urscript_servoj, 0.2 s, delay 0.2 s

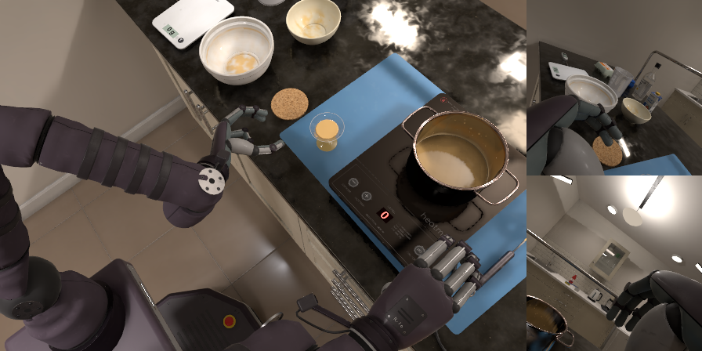R joints -87 21 -87 129 -6 -34 5, 642 -228 284, 73 4 -68, 68 4 73, 50, tips 15 9 140, 21 74 140, 4 74 140, -12 75 136, -27 77 121. L joints -6 20 18 122 67 -66 17, 622 171 174, 88 -16 -45, -18 -98 1, 65, tips 15 -2 140, 24 -82 141, 6 -82 140, -9 -32 70, -22 -32 62. Torso joints 522. Camera 440 -222 895, 14 40 -91, 79 -59 -14
servoj([-1.5144, 0.3603, -1.5153, 2.2433, -0.0981, -0.5950, 0.0891]) # right
rq_move(144) # right
set_thumb([0.015, 0.009, 0.140]) # right
set_index([0.021, 0.074, 0.140]) # right
set_middle([0.004, 0.074, 0.140]) # right
set_ring([-0.012, 0.075, 0.136]) # right
set_little([-0.027, 0.077, 0.121]) # right
servoj([-0.1018, 0.3454, 0.3089, 2.1273, 1.1746, -1.1489, 0.2953]) # left
rq_move(110) # left
set_thumb([0.015, -0.002, 0.140]) # left
set_index([0.024, -0.082, 0.141]) # left
set_middle([0.006, -0.082, 0.140]) # left
set_ring([-0.009, -0.032, 0.070]) # left
set_little([-0.022, -0.032, 0.062]) # left
set_torso([0.522])

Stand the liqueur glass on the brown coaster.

servoj([-1.7887, 0.2621, -1.9262, 2.3585, -0.4258, -0.7091, 0.2114]) # right
set_index([0.021, 0.075, 0.140]) # right
servoj([-0.1108, 0.5945, 0.2729, 1.9462, 1.1922, -1.1805, 0.2463]) # left
rq_move(109) # left
set_thumb([0.015, -0.001, 0.140]) # left
set_ring([-0.009, -0.032, 0.071]) # left
